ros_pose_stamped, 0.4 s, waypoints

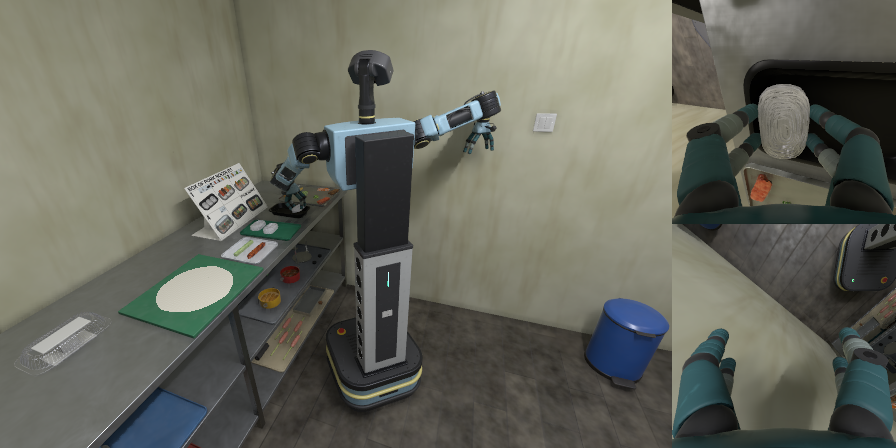R 215 -672 1133, 0 0 -100, 0 100 0, 112, tips 19 -66 131, 19 66 131, -19 66 131, -19 -66 131. L 532 220 850, -17 -20 -97, 62 74 -26, 49, tips 19 32 131, 19 -33 131, -19 -33 131, -19 32 131. Base. Camera -1133 483 1576, 86 -25 -45, -30 -95 -5
right_pose: {position: {x: 0.2153, y: -0.6717, z: 1.1332}, orientation: {x: 0.000, y: -1.000, z: -0.001, w: 0.001}}
right_gripper: {position: 0.1117}
right_thumb: {thumb_x: 0.0186, thumb_y: -0.0658, thumb_z: 0.1312}
right_index: {index_x: 0.0186, index_y: 0.0657, index_z: 0.1312}
right_middle: {middle_x: -0.0186, middle_y: 0.0657, middle_z: 0.1312}
right_ring: {ring_x: -0.0186, ring_y: -0.0657, ring_z: 0.1312}
left_pose: {position: {x: 0.5320, y: 0.2201, z: 0.8496}, orientation: {x: -0.338, y: -0.932, z: 0.123, w: 0.046}}
left_gripper: {position: 0.0492}
left_thumb: {thumb_x: 0.0186, thumb_y: 0.0324, thumb_z: 0.1306}
left_index: {index_x: 0.0186, index_y: -0.0329, index_z: 0.1310}
left_middle: {middle_x: -0.0186, middle_y: -0.0329, middle_z: 0.1311}
left_ring: {ring_x: -0.0186, ring_y: 0.0325, ring_z: 0.1311}
base: {forward: 0.0000, left: 0.0000, turn_left: 0.000}

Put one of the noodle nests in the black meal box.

right_pose: {position: {x: 0.2152, y: -0.6717, z: 1.1332}, orientation: {x: 0.000, y: -1.000, z: -0.001, w: 0.000}}
left_pose: {position: {x: 0.5312, y: 0.2202, z: 0.8295}, orientation: {x: -0.342, y: -0.931, z: 0.122, w: 0.046}}
left_gripper: {position: 0.0359}
left_thumb: {thumb_x: 0.0186, thumb_y: 0.0320, thumb_z: 0.1306}
left_index: {index_x: 0.0186, index_y: -0.0314, index_z: 0.1310}
left_middle: {middle_x: -0.0186, middle_y: -0.0314, middle_z: 0.1311}
left_ring: {ring_x: -0.0186, ring_y: 0.0310, ring_z: 0.1311}
base: {forward: 0.0001, left: -0.0001, turn_left: 0.000}
